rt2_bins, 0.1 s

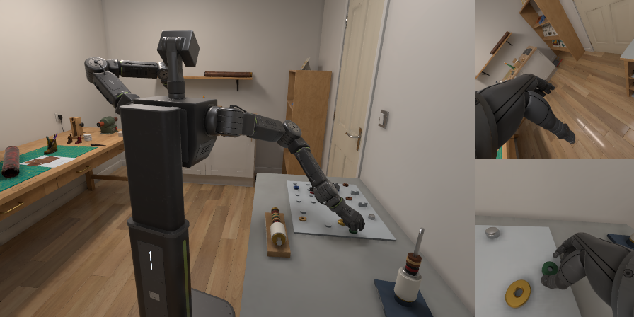R 235 -681 35, 41 -15 -90, -33 -94 0, 26, tips 13 13 104, 13 66 105, 5 37 62, -8 34 55, -18 33 50. L 443 265 433, 0 0 -100, -100 0 0, 81, tips 13 10 103, 18 -89 104, 3 -89 105, -11 -90 102, -24 -88 86. Base. Camera -818 -605 626, 88 36 -31, 38 -92 2

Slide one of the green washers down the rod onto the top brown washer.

0 128 128 127 128 128 128 173 128 128 128 128 128 128 128 128 128 128 128 128 128 128 128 128 128 128 128 128 128 0 128 128 128 128 128 128 128 128 128 128 128 128 128 128 128 128 128 128
